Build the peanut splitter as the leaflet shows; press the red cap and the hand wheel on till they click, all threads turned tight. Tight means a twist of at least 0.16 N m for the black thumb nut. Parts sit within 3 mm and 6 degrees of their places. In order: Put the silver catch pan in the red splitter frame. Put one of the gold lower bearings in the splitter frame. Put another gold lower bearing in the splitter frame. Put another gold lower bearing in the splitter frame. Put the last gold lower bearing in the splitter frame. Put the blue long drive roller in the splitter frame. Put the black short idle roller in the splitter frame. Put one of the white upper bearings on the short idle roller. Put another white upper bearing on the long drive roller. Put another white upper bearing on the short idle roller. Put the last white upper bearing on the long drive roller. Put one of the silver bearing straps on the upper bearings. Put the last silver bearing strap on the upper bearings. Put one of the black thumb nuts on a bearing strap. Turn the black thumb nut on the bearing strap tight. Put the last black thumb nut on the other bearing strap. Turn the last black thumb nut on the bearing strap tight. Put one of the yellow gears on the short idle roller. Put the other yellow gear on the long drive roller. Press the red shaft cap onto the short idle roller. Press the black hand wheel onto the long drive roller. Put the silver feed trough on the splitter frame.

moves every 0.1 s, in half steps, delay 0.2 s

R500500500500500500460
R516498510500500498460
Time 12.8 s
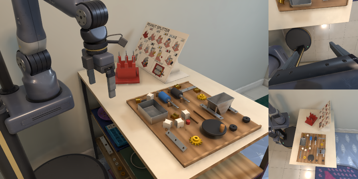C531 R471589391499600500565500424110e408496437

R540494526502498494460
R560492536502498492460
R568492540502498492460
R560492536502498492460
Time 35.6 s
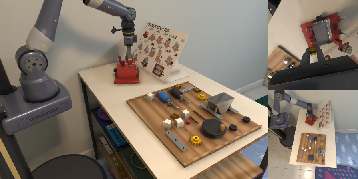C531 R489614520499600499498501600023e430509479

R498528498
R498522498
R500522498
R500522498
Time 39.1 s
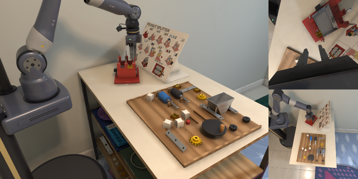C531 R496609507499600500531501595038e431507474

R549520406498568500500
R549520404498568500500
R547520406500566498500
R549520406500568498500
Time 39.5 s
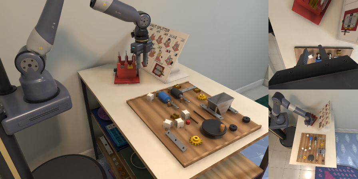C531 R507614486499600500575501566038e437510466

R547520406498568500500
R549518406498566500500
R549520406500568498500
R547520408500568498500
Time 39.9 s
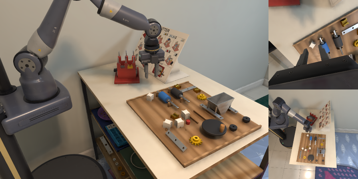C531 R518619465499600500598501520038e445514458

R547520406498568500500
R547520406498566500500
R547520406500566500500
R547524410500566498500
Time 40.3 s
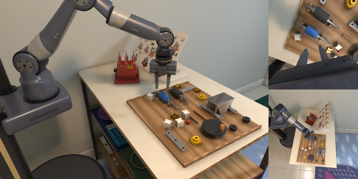C531 R529624444499600500595501468038e454522449

R536538426500554498500
R526550448500538500500
R514554472498520500500
R504548488498508498500
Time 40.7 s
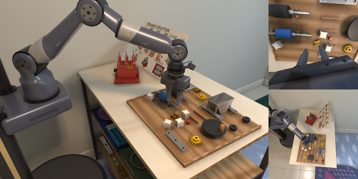C531 R538631426500600500572501430038e462533439

R500526498
R498506500
R498498502
hold
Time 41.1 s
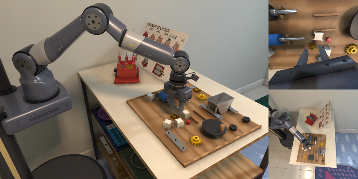C531 R540640424500600500567500426038e466540436

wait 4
R498498502
hold
hold
hold
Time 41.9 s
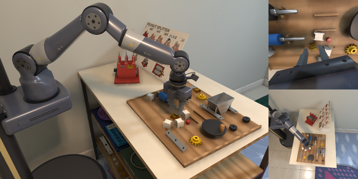C531 R540640424500600500567500426038e466540437

R496514500500504500500
R496530500500508500500
R498534500502506500500
R498528500
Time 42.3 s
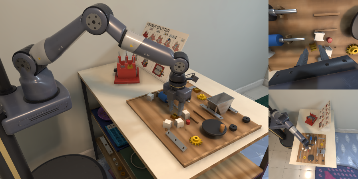C531 R540642424500600500566500425038e466541437

R498516500
hold
hold
R498498500498500500462
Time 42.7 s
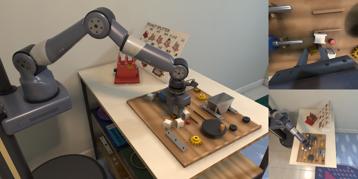C531 R540647424500600501564500423038e467544436

hold
hold
hold
hold
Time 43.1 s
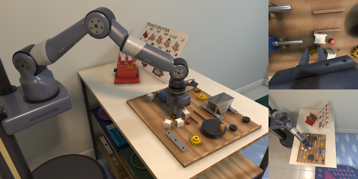C531 R540647424500600500564500423024e468544436

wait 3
R496474502
R492452508500502500500
R480444530500506500500
R466452552502510500500
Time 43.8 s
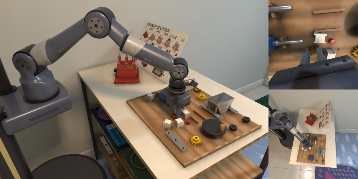C531 R539646424500600500564500423023e467543436

R458460564500514500500
R456470566500514500500
R464478556500510500500
R472482542502508500500
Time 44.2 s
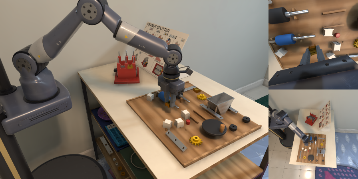C531 R533635434500600500558500419023e461531442

R484490522
R494496506500502500500
hold
hold
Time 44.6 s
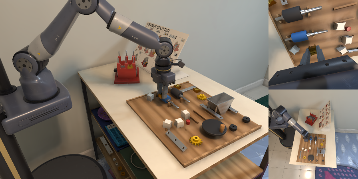C531 R527631443501600500553500415023e456525446

hold
hold
B500501500
hold
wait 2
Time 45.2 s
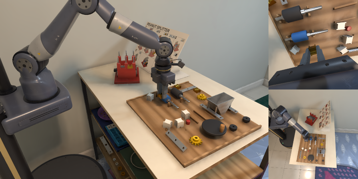C531 R527632443500600500553500415023e456525447

R482488526500506500500
R462478556500512500500
R448470580500516500500
R439466592500518500500
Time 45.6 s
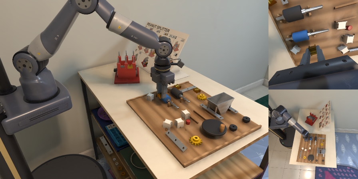C531 R526631446500600500552500414023e455524448

R435462598500520502500
R435462600502520502500
R435464600502520500500
R433464600502522500500
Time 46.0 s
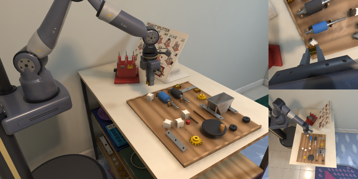C531 R513624465501600499539499408023e445514457

R433462602502522502500
R435462600500520502500
R435464598500520502500
R435464598502520502500
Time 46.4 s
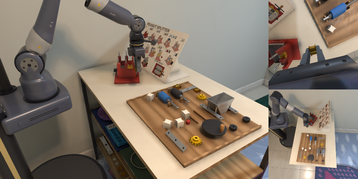C531 R499616487501600500524500403023e433507466

R437464596502520500500
R441468590502518500500
R456492568502514502500
R474514540500508502500
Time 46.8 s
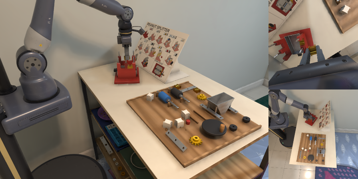C531 R483607512501600500507500400023e421502474

R490514518
R498504504502502500500
hold
hold
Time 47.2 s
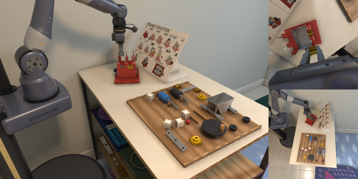C531 R478609520500600499502499400023e421503477

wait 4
R500500496
hold
R500498498
hold
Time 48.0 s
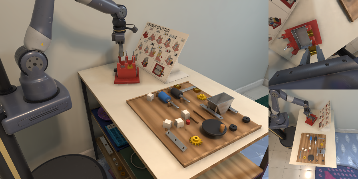C531 R478609519500600500501500400023e421503476

R500502500
R500520500498498500500
R502538500498498498500
R502544500
R500542500
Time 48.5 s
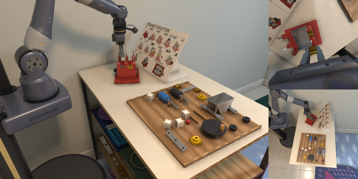C531 R479611520500600500502500400023e422504477

R500536500
R498528498
R498524498
R500526498
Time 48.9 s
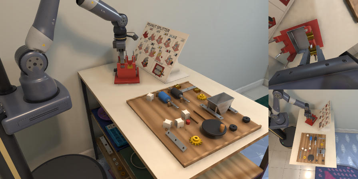C531 R479620520501600499502499400023e426507480

R500526498
R500522498
R500512498
hold
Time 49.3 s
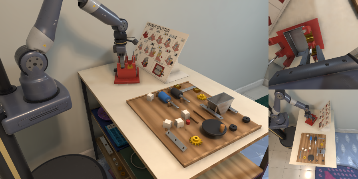C531 R479626520501600499502499400023e429509482

hold
R500500500
hold
hold
R500500498500500500512
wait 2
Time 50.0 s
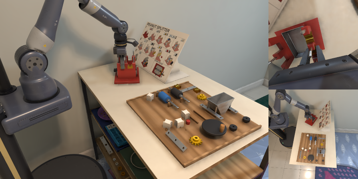C531 R479628520501600499502499400023e430510483

hold
R498490500
R498474500
R500460498
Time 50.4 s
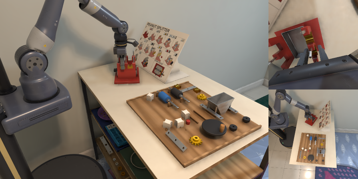C531 R479628520501600499502499400035e430510483

R500456498
R498450498
R498440498
R498438498
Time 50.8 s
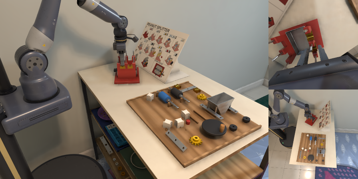C531 R479621520501600499502499400035e426507481

R498444498
R498460498
hold
R500496500
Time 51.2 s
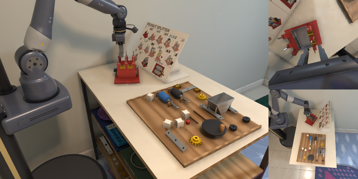C531 R479608520501600499502499400035e421503477

hold
hold
B499496500
B497484500
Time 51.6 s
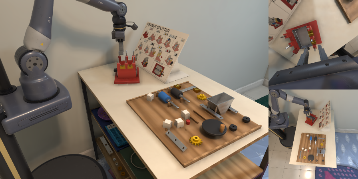C531 R479606520501600499502499400035e420503476

B495469500
B493457500
B491450500
B491450500
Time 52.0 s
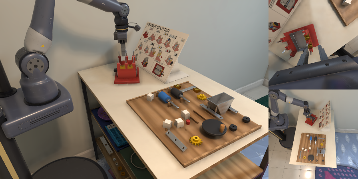C531 R484606512501600499502499400035e424503470

R498498498 B492457500
B495470500
B497486500
hold
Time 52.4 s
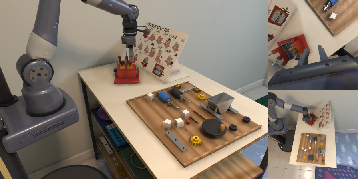C531 R494606493501600499502499400035e434503452

hold
hold
hold
hold
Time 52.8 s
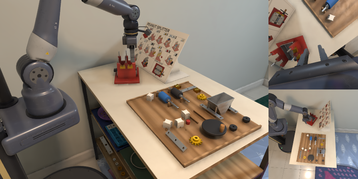C531 R494606492501600499502499400035e436503449

hold
R524510496500476500503
R550522494500452500500
R564530494500440500500
